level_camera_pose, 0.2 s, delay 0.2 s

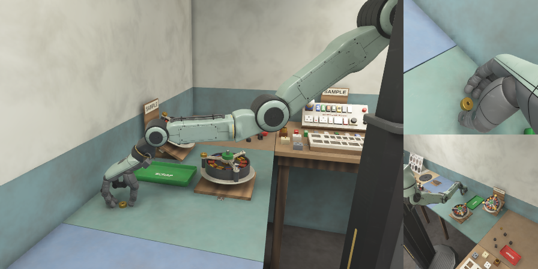R -260 493 790, 0 100 0, -100 0 6, 37, tips 19 28 149, 31 84 150, 9 84 150, -14 49 79. Base. Camera 512, 0 32 95, 100 0 0
R435623448500600500400500506037t500500500i500500500m500500500r500500500 B500500500

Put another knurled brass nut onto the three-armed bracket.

R435624448500600500400500506027t500505500i500496500m500495500r500500499
